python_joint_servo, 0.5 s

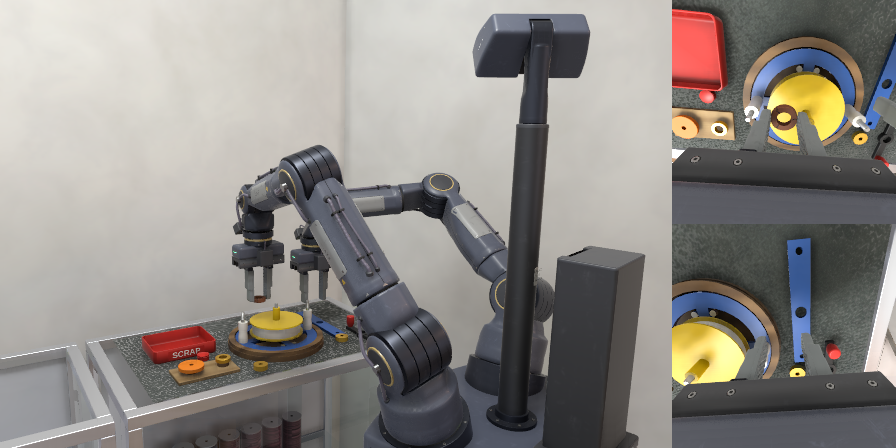R joints 1 53 48 74 -53 85 65, 525 -27 86, 0 0 -100, -23 -97 0, 40. L joints -16 38 -2 73 -19 76 8, 544 131 120, 0 0 -100, -23 -97 0, 31. Torso joints 573. Base. Camera -463 923 516, 68 -71 -18, -72 -70 1
right.servo_j([0.009, 0.933, 0.839, 1.296, -0.923, 1.475, 1.143])
right.gripper.move(0.040)
left.servo_j([-0.287, 0.660, -0.032, 1.269, -0.328, 1.320, 0.131])
left.gripper.move(0.031)
torso.move(0.573)
base.move(0.000, 0.000, 0.000)

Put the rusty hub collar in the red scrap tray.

right.servo_j([-0.283, 1.062, 0.826, 0.995, -0.920, 1.625, 1.215])
left.servo_j([-0.055, 0.873, -0.051, 0.925, -0.319, 1.361, -0.138])
left.gripper.move(0.000)
